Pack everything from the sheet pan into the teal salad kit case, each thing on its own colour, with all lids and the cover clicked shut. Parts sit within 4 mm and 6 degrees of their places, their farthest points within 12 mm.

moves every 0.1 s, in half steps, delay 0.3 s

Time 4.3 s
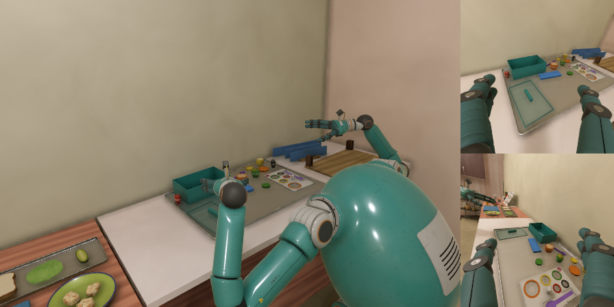C520 R586600574401510491489477597126t500425646i512574647m488574647e687655576 L487612483487530595599503513126t500575645i512426647m488426647e490659390

hold
R500496500 L500496500
R501484498e501486498 L501484498e497490505
R501470498e504470497 L501470498502500501500e497478510
R501460498502500501500e505460496 L501460498e496466507
R503450499e504452500 L501450498e493454505
R503448499e503450499 L501448498e495452506
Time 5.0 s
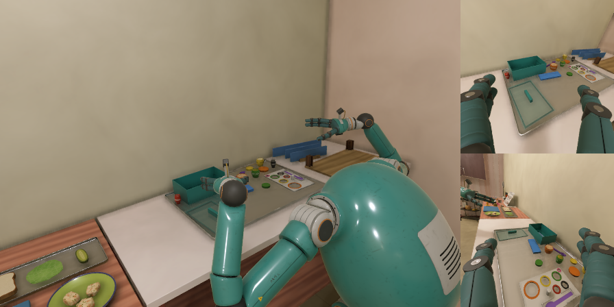C520 R587597574401510491489477597126t500425646i512574647m488574647e687654576 L487609483487529595599504513126t500575645i512426647m488426647e489658391

R501452498e504452497 L502452501e500456504
R501452498502500501500e505452494 L503452499502500501500e504456502
R501454498e505454494 L501454498e505458498
R501456498e504456493 L501456498e505458498
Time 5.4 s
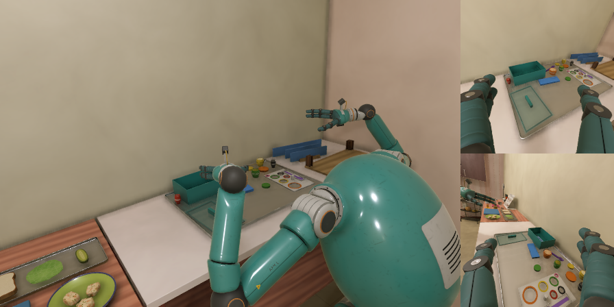C520 R587586574401509491489476597126t500425646i512574647m488574647e688644576 L488598483487529595599504513126t500575645i512426647m488426647e488648393

R503454499e505452491 L501454498e505456498
R503458499e508454488 L501458498499500502500e509458496
R501460498e506456488 L501460498e512458495
R500458500e506454488 L500458500500500500500e513458493
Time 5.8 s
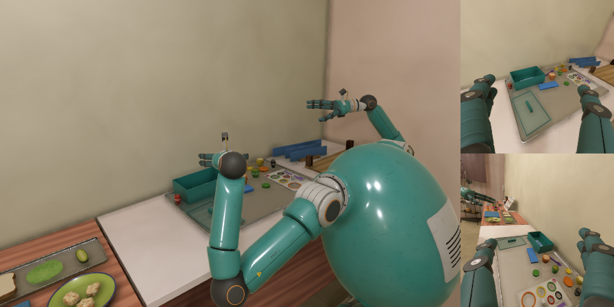C520 R587576573401509491489476596126t500425646i512574647m488574647e689633575 L488587483487528595599504513126t500575645i512426647m488426647e489639393

R499458502e509452487 L499458502e514454491
R498468504e508456484 L499468502e516458490
R495480504498500499500e508466480 L496480503498500499500e520468488
R494496508496500498500e506480485 L495496506497500496500e517478489
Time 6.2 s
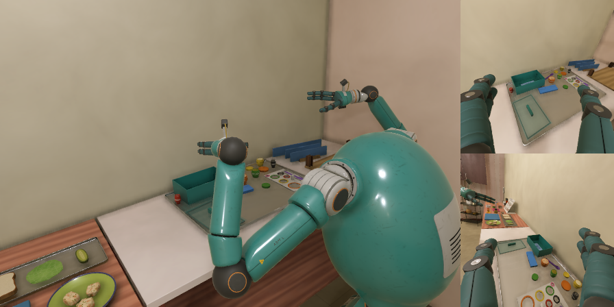C520 R588566573401508491489475596126t500425646i512574647m488574647e690622573 L488578482487528595599505512126t500575645i512426647m488426647e491629392

R494508508497502496500 L495508506497498496500
hold
hold
hold
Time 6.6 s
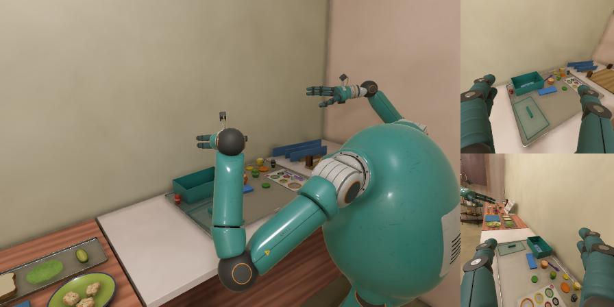C520 R587563574401509491489477597126t500425646i512574647m488574647e691615569 L487575483487529595599503512126t500575645i512426647m488426647e495621389

R502496496
Lt500501499i500499499m500499499
Lt500508496i500492496m500492496
Lt500517489i500482490m500482490
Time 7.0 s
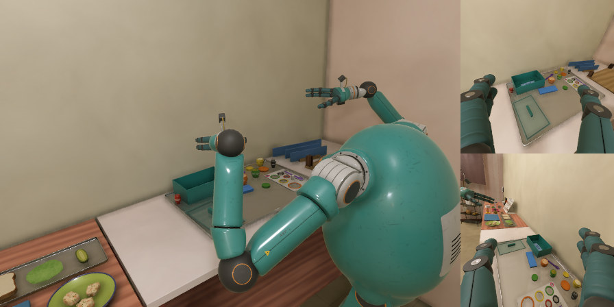C520 R586563574401510491489478597126t500425646i512574647m488574647e692615569 L487575483487530595599503513126t500575645i512426647m488426647e495622389

Lt500523483i500476485m500476485
Lt500520483i500479485m500479485
Lt500512489
Lt500506495i500493495m500493495
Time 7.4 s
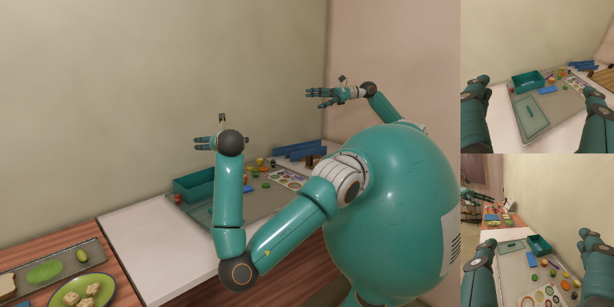C520 R586563574401510492489477597126t500425646i512574647m488574647e692615569 L487575483487530595599503513126t500586639i512415641m488415641e495622389

hold
hold
B501500497
B503501487
B506501473
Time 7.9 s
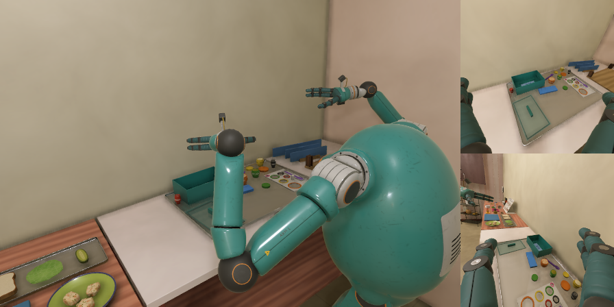C520 R586563574401510492489477597126t500425646i512574647m488574647e692615569 L487575483487530595599503513126t500602626i512398629m488398629e495622389

B509501458
B512502446
B514502437
B515502432
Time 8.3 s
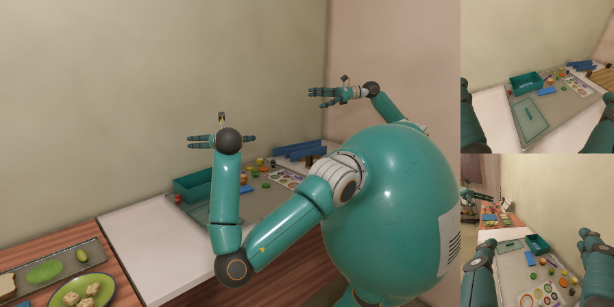C520 R590563576401510496493477597126t500425646i512574647m488574647e695615566 L487575489490530595600503509126t500602626i512397629m488397629e491622394

B516502428
B516502429
B515502434
B513502442
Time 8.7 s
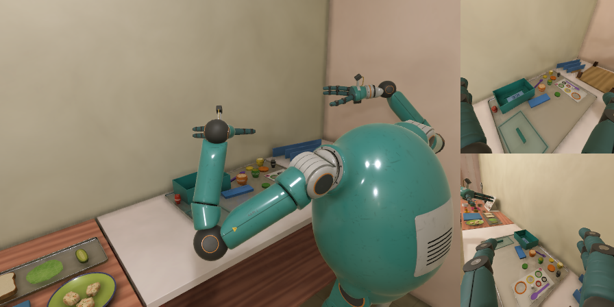C520 R606563581401510514511477597126t500425646i512574647m488574647e708615552 L489575514508530595600503491126t500602626i512397629m488397629e476622421

B510501452
B507501465
B504501480
hold
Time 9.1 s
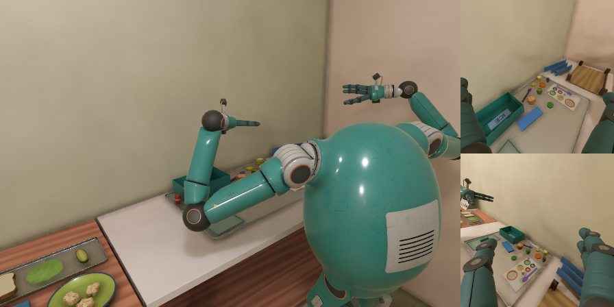C520 R625563583406510533531477593126t500425646i512574647m488574647e719615534 L497575542527530592596503471126t500602626i512397629m488397629e465622452

hold
hold
hold
hold
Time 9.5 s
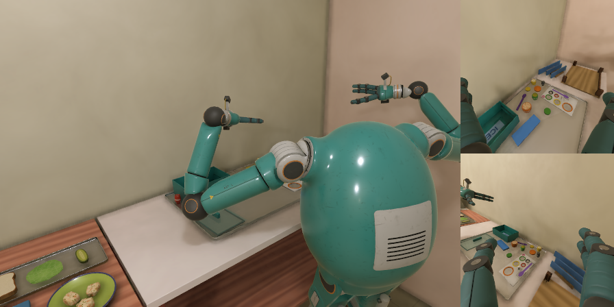C520 R632563583409510540537477590126t500425646i512574647m488574647e722615527 L502575551534530589593503464126t500602626i512397629m488397629e463622464

hold
hold
Rt500502500i500498500m500498500 L501510503495496502500t500497502i500503502m500503502
Rt500511500i500489500m500489500 L498522508489494503500t500489510i500513508m500513508
Rt500512500i500488500m500488500 L497538514484488505500t500497502i500502501m500502501
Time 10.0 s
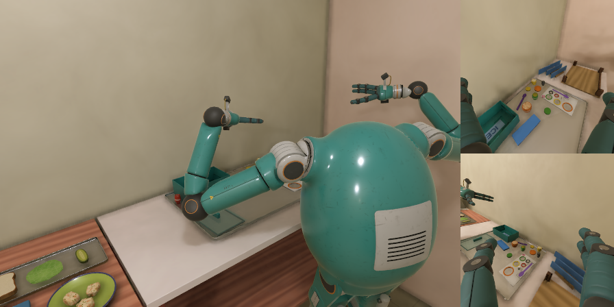C520 R632563583409510540537477590126t500425646i512574647m488574647e722615528 L502575550533530590593503464126t500602626i512397629m488397629e463622463

Rt500511499i500489499m500489499 L497554519476482508500t500490507i500507505m500507505
Rt500508499i500490499m500490499 L498562521471480508500t500494504i500503501m500503501
Rt500506500i500489500m500489500 L497564523470480507500t500496503i500503501m500503501
Rt500506500i500488500m500488500 L499564524469480504500t500498502i500502500m500502500
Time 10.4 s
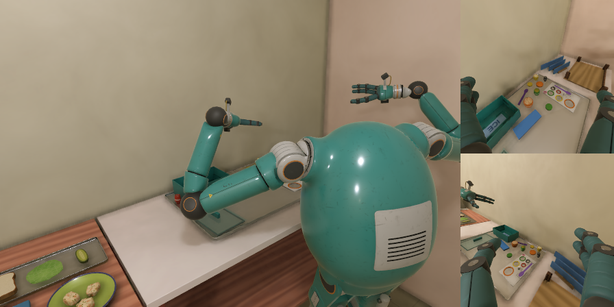C520 R632563583409510540537477590113t500434646i512564647m488564647e722615528 L501580552528537589595503469126t500596631i512405634m488405634e462619462

Rt500506500i500487500m500487500 L499564524469480504500i500503502m500503502
Rt500507500i500488500m500488500 L496566525469480504500t500493504i500506503m500506503
Rt500508500i500488500m500488500 L494564524468480501500t500499501i500503502m500503502
Rt500508500i500488500m500488500 L495564522469478500500t500494503i500506503m500506503e496464547
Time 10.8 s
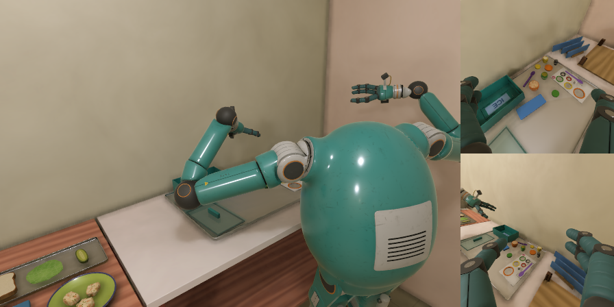C520 R632563583409510540537477590092t500443646i512552647m488552647e722615528 L500594557513557581599502483126t500591634i512408635m488408635e459608462

Rt500509500i500488500m500488500 L495566522469478500500t500487506i500512506m500512506e501484559
Rt500509500i500488500m500488500 L497568523468480497500t500499501i500501501m500501501e507502566
Rt500509500i500488500m500488500 L497568523468480497500t500506497i500496498m500496498
Rt500511500i500489500m500489500 L499568520469480495500
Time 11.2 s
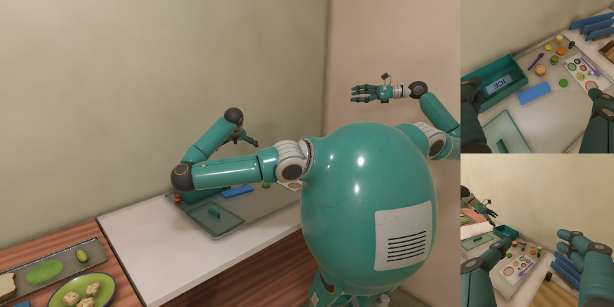C520 R632563583409510540537477590069t500451646i512538647m488538647e722615528 L499609561499575566600502499126t500588637i512412637m488412637e457597470

Rt500512500i500495500m500495500 L497568519469480495500
Rt500512500i500496500m500496500 L498568517470480493500i500498499m500498499
Rt500512500 L496568516470480493500
Rt500503499i500495499m500495499 L497570514471478492500
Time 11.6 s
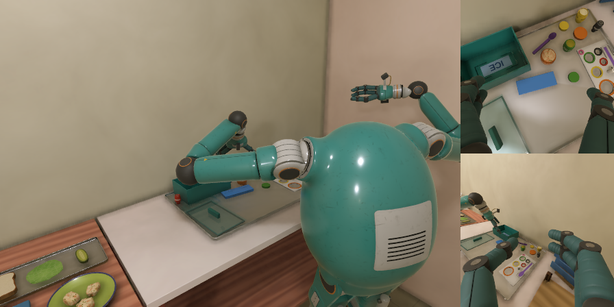C520 R632563583409510540537477590044t500462646i512524647m488524647e722615528 L498624566493589546599501514126t500588637i512413638m488413638e459600484

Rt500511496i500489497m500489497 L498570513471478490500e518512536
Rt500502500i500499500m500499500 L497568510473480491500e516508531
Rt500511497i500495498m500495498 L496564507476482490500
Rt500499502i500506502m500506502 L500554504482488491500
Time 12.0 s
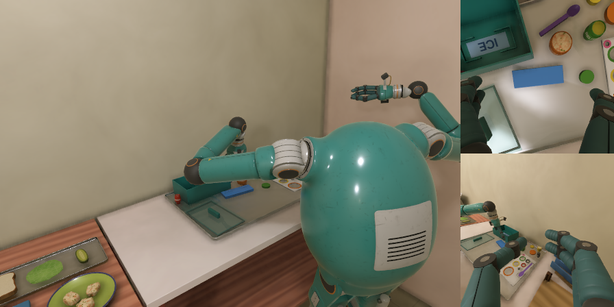C520 R632563583409510540537477590027t500475646i512520647m488520647e722615528 L497640569492597523595501530126t500590636i512411637m488411637e464606495

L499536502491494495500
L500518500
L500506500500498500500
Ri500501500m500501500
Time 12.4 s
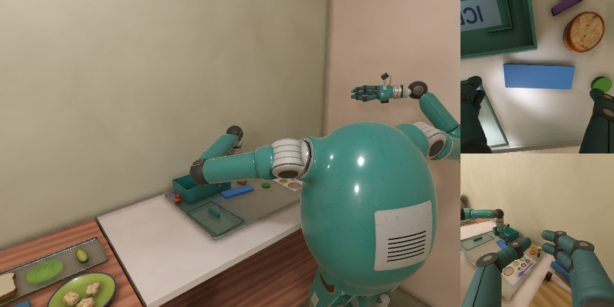C520 R632563583409510540537477590015t500483643i512515645m488515645e722615528 L497653570498600504591500542126t500590636i512411637m488411637e467609501

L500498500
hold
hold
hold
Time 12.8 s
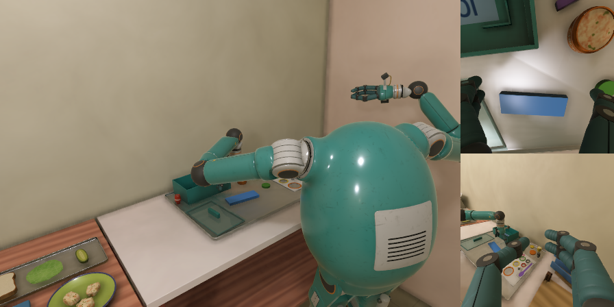C520 R632563583409510540537477590024t500479645i512520647m488520647e722615528 L497656570498600502590500544126t500590636i512411637m488411637e468610501

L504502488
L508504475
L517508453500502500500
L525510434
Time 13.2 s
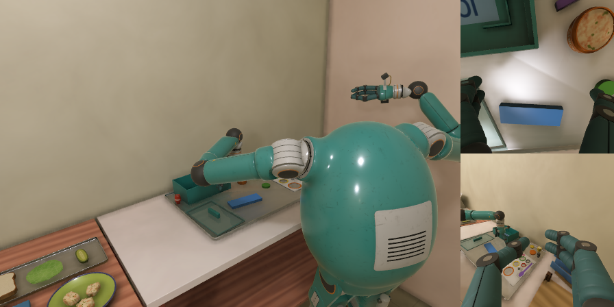C520 R632563583409510540537477590024t500479645i512520647m488520647e722615528 L497656570498600503590500543126t500590636i512411637m488411637e468610501

L525512425
L524512427501502498500
L518508447
L512506468
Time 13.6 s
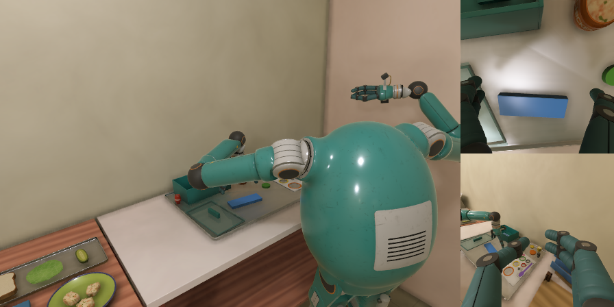C520 R632563583409510540537477590024t500479645i512520647m488520647e722615528 L500657560498600503590500543126t500590636i512411637m488411637e465610494

L506512485
L502518496
L502522501
L500522500t500497502i500504503m500504503
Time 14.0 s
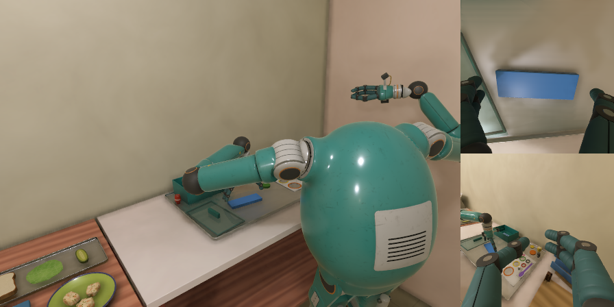C520 R632563582409510540537477590024t500479645i512520647m488520647e722615528 L504659548499600504591500542126t500590636i512411637m488411637e462610486

L500520500t500490507i500512508m500512508
L500516500t500490507i500512508m500512508
L500510500t500491506i500505503m500505503
L500504500t500501500
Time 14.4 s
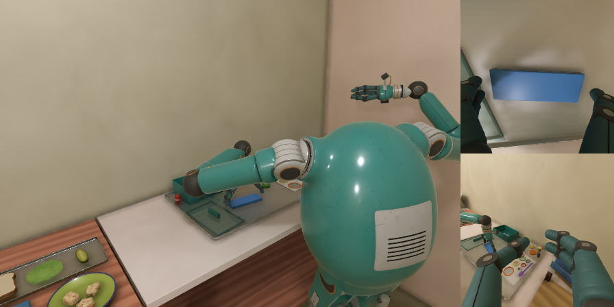C520 R632563583409510540537477590024t500479645i512520647m488520647e722615528 L504664548499600503591500542126t500589636i512412637m488412637e462612485

Lt500494502i500505502m500505502
Lt500488505i500511505m500511505
L500502500t500483507i500514506m500514506
hold
